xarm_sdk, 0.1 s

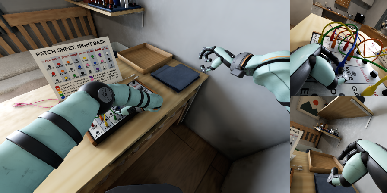R 544 -240 1097, 44 52 -73, 83 6 55, 13, tips 14 22 91, 14 57 91, 5 37 62. L 522 122 857, 59 70 -40, 78 -62 5, 1, tips 17 -30 90, 15 -48 93, 6 -38 53. Base. Head -3 38. Camera 169 -6 1322, 67 -4 -74, -5 -100 1
right.set_servo_cartesian([543.7, -239.9, 1097.4, 143.1, -24.2, 110.9])
right.set_gripper_position(134)
right.move_thumb(14.2, 21.7, 90.7)
right.move_index(14.2, 57.3, 91.3)
right.move_middle(5.2, 36.8, 62.2)
left.set_servo_cartesian([522.3, 122.3, 857.5, 173.1, -66.1, 57.6])
left.set_gripper_position(9)
left.move_thumb(16.7, -29.7, 90.1)
left.move_index(15.2, -47.8, 92.7)
left.move_middle(5.6, -38.4, 52.9)
base.move(0.0, 0.0, 0.0)
head.move(-2.7, 37.5)

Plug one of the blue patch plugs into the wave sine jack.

right.set_servo_cartesian([544.9, -240.0, 1097.2, 143.1, -24.3, 110.9])
right.set_gripper_position(136)
right.move_thumb(13.9, 21.5, 90.0)
right.move_index(13.9, 57.1, 91.2)
right.move_middle(5.2, 36.9, 62.4)
left.set_servo_cartesian([523.3, 121.3, 852.0, 173.4, -65.9, 57.2])
left.set_gripper_position(2)
left.move_thumb(17.7, -47.4, 78.4)
left.move_index(20.3, -28.7, 78.6)
left.move_middle(5.7, -37.9, 52.3)
head.move(-2.6, 37.5)
